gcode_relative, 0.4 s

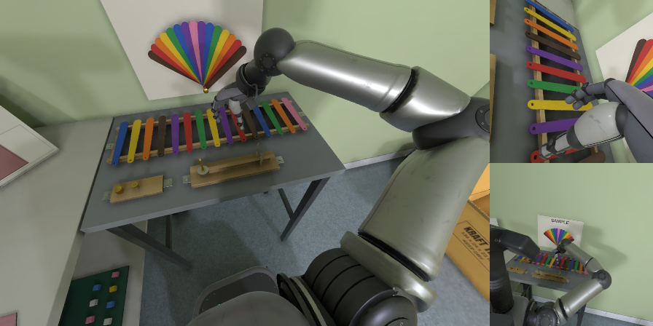R 481 -115 93, 0 0 -100, 77 64 0, 59, tips 13 3 106, 20 73 105, 5 77 105, -8 33 56. Base. Camera 121 -27 390, 58 -21 -79, -34 -94 0

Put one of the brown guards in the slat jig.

G91 G1 X33.1 Y-54.4 Z-26.9 A-0.2 B0.1 C28.3 S35.9
M100 (thumb) 0.3 10.6 0.4
M100 (index) 0.0 -9.1 0.1
M100 (middle) 0.0 -11.7 0.1
